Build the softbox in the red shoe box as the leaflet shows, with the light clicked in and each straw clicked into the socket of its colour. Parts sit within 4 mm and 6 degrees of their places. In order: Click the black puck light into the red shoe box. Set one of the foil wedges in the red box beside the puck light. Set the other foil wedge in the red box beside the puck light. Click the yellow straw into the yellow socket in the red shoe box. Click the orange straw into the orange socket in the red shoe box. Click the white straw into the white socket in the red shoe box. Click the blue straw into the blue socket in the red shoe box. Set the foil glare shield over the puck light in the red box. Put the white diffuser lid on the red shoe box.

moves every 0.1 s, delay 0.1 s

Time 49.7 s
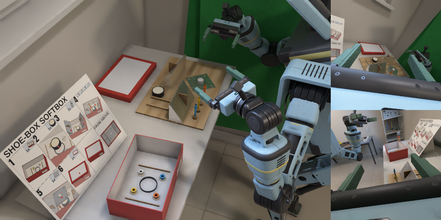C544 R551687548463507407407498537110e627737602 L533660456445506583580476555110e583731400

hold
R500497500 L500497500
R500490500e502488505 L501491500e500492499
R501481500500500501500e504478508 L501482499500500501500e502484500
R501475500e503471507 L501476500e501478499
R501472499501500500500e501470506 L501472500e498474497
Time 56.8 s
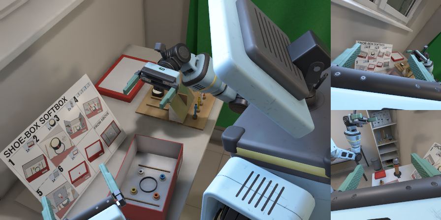C544 R482662434454507411411498546110e569704483 L455635344454506589586476546110e501705283

hold
hold
R489502509503506503500
R477504518507513506500
R466506528511519510500
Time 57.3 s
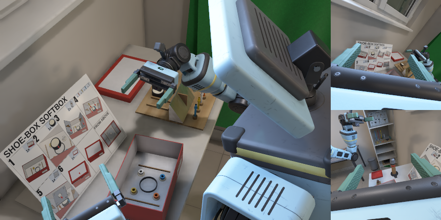C544 R477663438446509416416492554110e569704484 L455635344454506589586476546110e501705283

R459506536514524512497
R458504542517526514500
R461500546519527516500
R467497548520526516500
R472493548521524516497
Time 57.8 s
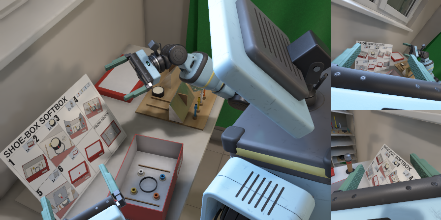C544 R456665460412511454455452575107e568701486 L455635344454506589586476546110e501705283

R478488547523523517500
R483485545524522517500
R488481541526520517500
R492479536527519516500
R495477531527518516500
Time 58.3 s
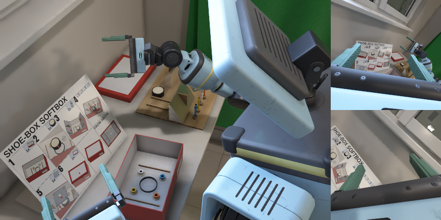C544 R447656484401493492502414551104e567700486 L455635344454506589586476546110e501705283

R498475527528516516496
R502474521529515515500
R504475515530514514500
R505477508531512513500
R505477503532511512500
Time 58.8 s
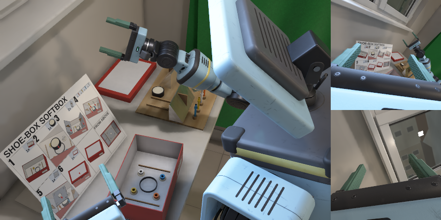C544 R448643494407465506535406493100e567699486 L455635344454506589586476546110e501705283

R506480497532510512500
R506484493532509511496
R505488488533507510500
R504491484534506509500
R503497481534506507500
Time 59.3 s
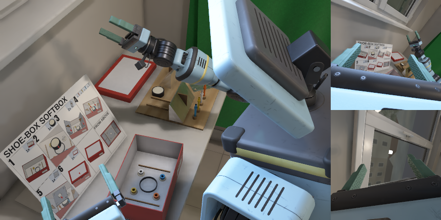C544 R451634489416447491545439435096e568694491 L455635344454506589586476546110e501705283

R502502479534505506500
R501507478535504505500e503486512
R500513478535503504497
R498520478535502502500
R497525481536501501500
